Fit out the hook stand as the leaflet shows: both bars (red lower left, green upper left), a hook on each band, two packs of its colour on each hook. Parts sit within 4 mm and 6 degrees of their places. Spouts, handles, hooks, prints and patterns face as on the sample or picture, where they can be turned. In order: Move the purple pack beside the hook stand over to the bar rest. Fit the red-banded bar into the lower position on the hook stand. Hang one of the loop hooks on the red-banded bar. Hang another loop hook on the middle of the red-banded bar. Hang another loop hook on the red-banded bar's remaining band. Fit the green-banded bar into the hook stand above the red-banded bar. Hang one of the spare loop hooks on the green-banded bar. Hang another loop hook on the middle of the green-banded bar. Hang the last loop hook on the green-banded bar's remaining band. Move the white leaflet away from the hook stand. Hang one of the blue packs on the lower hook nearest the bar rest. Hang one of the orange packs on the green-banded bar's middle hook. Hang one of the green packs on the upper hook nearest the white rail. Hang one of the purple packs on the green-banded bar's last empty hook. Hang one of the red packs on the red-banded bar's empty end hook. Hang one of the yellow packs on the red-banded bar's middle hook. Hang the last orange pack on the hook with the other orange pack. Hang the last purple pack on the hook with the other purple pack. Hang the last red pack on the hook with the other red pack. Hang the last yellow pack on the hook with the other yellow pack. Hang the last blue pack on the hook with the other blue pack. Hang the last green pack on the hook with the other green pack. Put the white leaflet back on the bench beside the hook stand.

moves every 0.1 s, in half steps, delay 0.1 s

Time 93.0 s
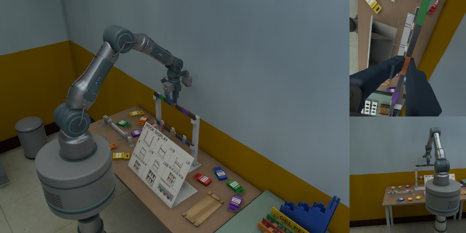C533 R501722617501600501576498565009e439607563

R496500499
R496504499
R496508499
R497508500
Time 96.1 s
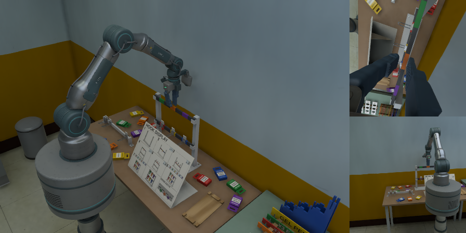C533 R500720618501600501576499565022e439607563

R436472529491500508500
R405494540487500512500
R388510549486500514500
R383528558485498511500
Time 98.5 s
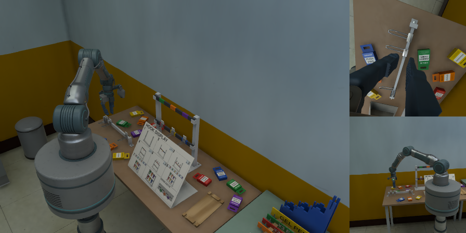C533 R390782686500600499576500565022e390652616

hold
hold
R503496497
hold
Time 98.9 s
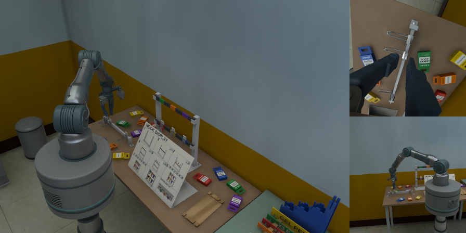C533 R389784686500600500576500565022e389654616

hold
R504498495
hold
R504496495
hold
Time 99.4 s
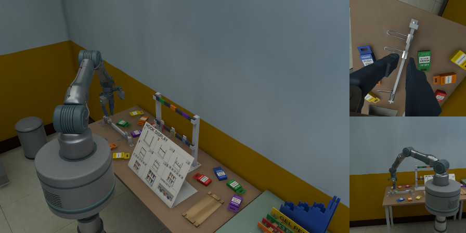C533 R390784686500600500576500565022e390654616

hold
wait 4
R498516496502500501500
R495536493
R497546492503502500500
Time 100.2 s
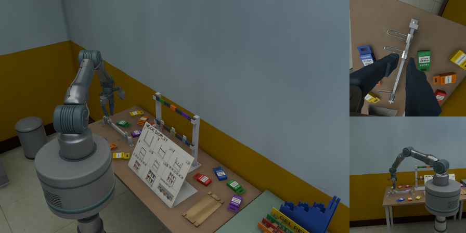C533 R390785686500600500576500565022e390655617

R497542495503502500500
R497534495
R497528495502500501500
R498514496
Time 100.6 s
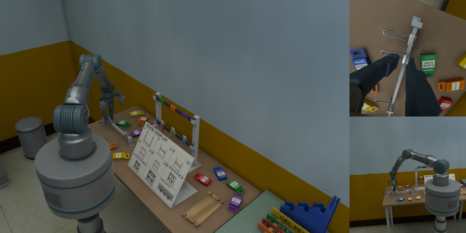C533 R389794685500600501577499564022e389661618

hold
hold
R501498496500500500478
hold
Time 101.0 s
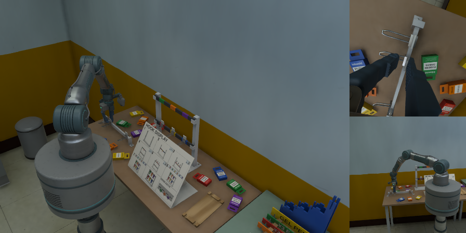C533 R389796685499600502577499564022e389662618

hold
hold
hold
hold
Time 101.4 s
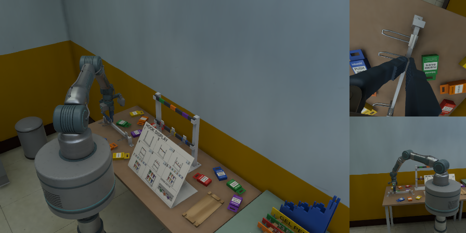C533 R389797685499600501577500564003e389663618

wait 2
R500478497
R503460497
R504444495
R512436492497500500500
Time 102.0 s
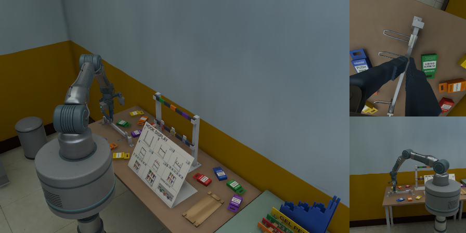C533 R389793685499600502577499564003e389659618

R532422480493498502500
R555412468490498502500
R575406458487500502500
R586408452487500502500
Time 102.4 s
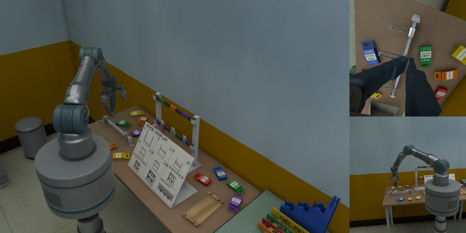C533 R395778682499600498576502565003e393647614

R591410449487500502500
R592412447489500504500
R592414445489500504500
R593416443490500505500
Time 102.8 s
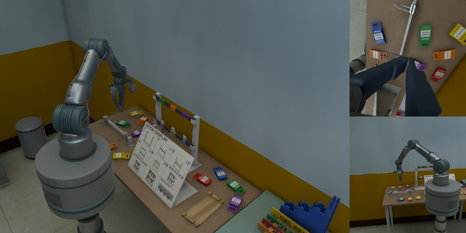C533 R413760672496600491576509565003e404634606

R592414445493500505500
R592414445496500505500
R591416444497500503500
R592416442
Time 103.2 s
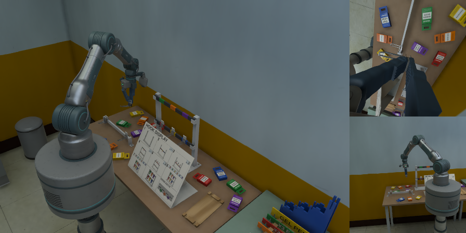C533 R432743661493599487575514564003e414623597

R592416442502500501500
R591416444
R594420444504502498500
R595424445508502497500
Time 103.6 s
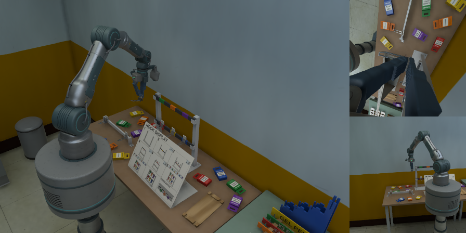C533 R452726650491599488575515564003e421613585

R599432448511500493500
R600444453511500491500
R589466466511500491500
R572490477511500491500
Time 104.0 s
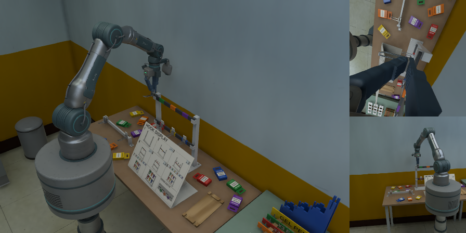C533 R472712639495600495576507565003e427606573

R546512486506500492500
R525522492504500495500
R508516496
hold
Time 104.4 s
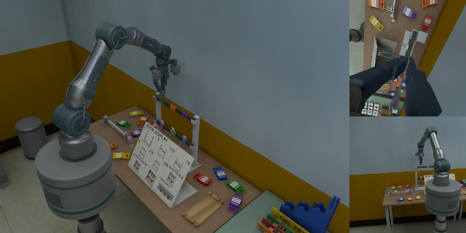C533 R484713636499600500576501565002e430606570

hold
hold
hold
hold
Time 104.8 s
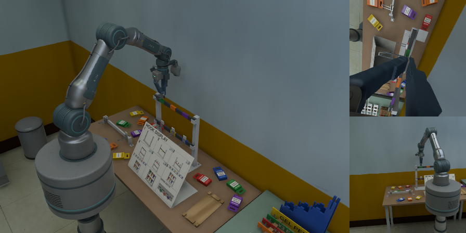C533 R484714636499600500576500565002e431606570

R496498499
R494498500
hold
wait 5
R497498497501500498500
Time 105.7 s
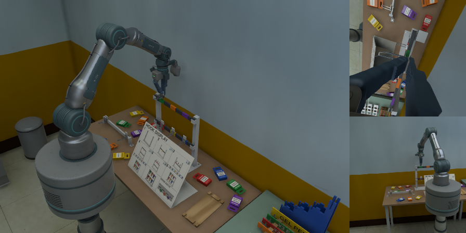C533 R484714636499600500576500565002e431606570

R494502498503500497500
R494504498503500497500
R495506496
R498506499
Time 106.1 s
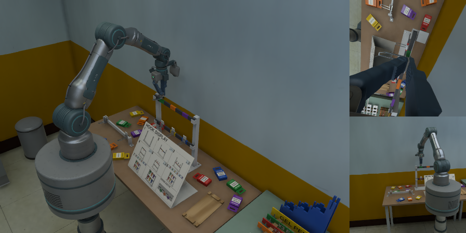C533 R483715636501600502576498565002e430605570

R498508499
R498508499
R497508497
R497508497
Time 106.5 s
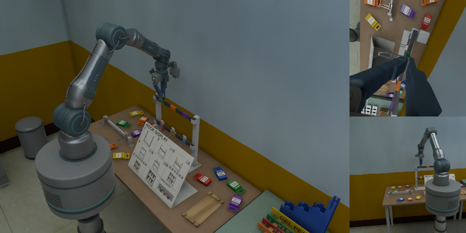C533 R483718636501600502576498565002e430606570

R497510497
R496510499
R497508500
R498508499
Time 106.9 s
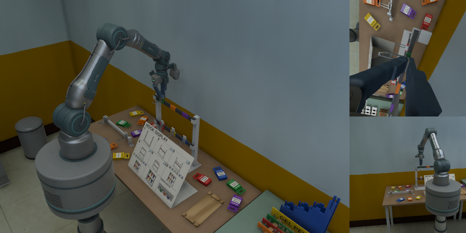C533 R483720636501600502576498565002e431607571

R498508499
R497510497
R497506497
R498498499
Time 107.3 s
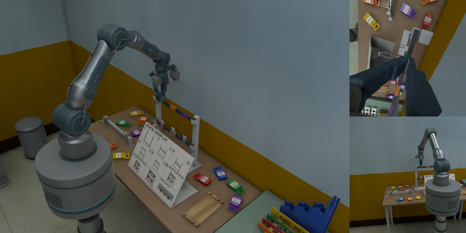C533 R483722636501600502576498565002e432608572

hold
hold
R497496497
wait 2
R497498497500500500510
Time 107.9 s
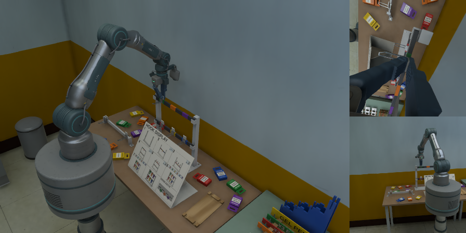C533 R483722636501600502576498565002e432608572

hold
hold
hold
hold
hold
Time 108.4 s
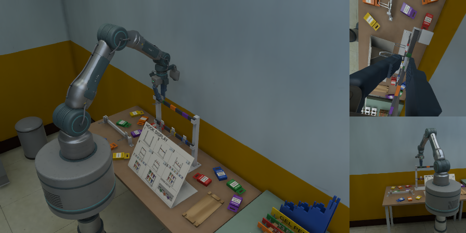C533 R483722636501600502576498565016e432608571

R500478500
R499458502
R495444506
R486448514
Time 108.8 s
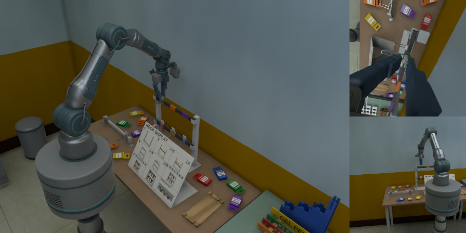C533 R483717636501600502576498565016e431607571

R464466530496500502500
R440490543493498505500
R415516557492498506500
R399536563489498507503
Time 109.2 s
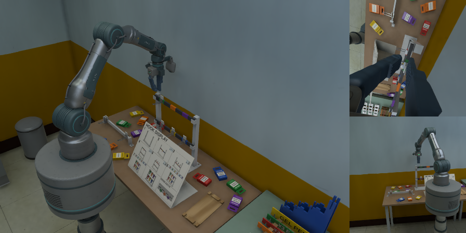C533 R475712643499600499576502565016e427606572

R393550566489498506503
R393560563490498505500
R396566561493500505500
R398570559495500503500
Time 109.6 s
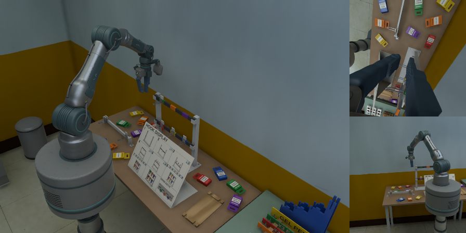C533 R453723657495599491575510566019e421613585

R400572556497500500500
R400572556498498499500
R400570556498498499503
R400572556501500499500
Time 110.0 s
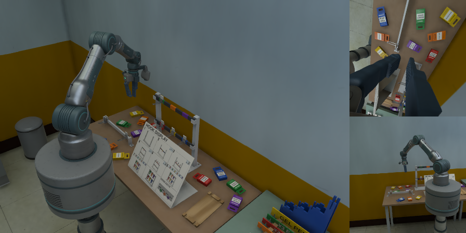C533 R432738670495599487574512566019e413624598

R401572554504500498500
R401572554505500497500
R400572553508500497500
R401574551508500497500
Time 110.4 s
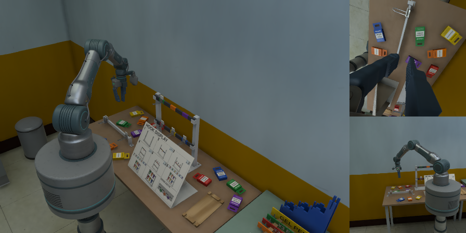C533 R411754682498599488575510566022e403637608

R402576550511502497500
R404578548513502498500
R413580541514502499500
R429578533511502499500
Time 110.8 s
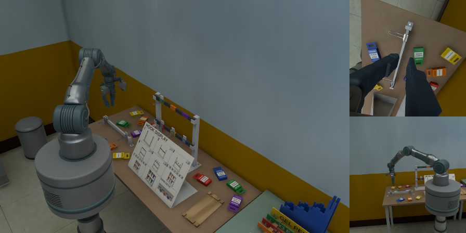C533 R390771692500600495575503566022e391651615

R455564522508502499500
R478544510507500501500
R496520502
hold
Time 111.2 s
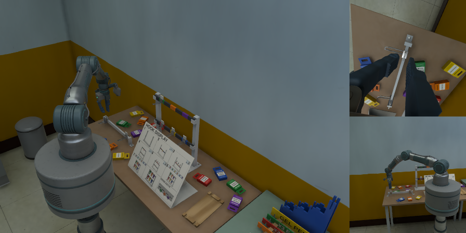C533 R381783696500600500576500565022e385663619

hold
hold
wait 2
R504496495
hold
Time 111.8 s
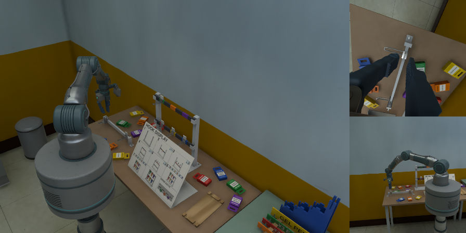C533 R381784696500600500576500565022e385663619

hold
hold
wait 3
R500516494
R497536492503502500500
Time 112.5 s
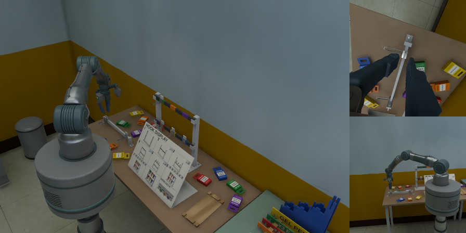C533 R382784696500600500576500565022e385663619

R495546490
R495540493502502501500
R497534495
R497526495
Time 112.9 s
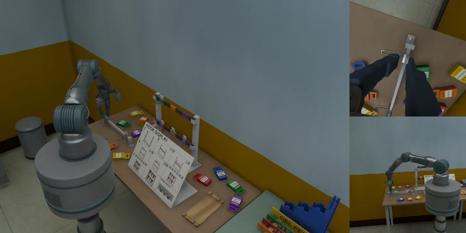C533 R381793695500600501577500564022e384669619

R498514496
R500502497
hold
R501496496500500500478
hold
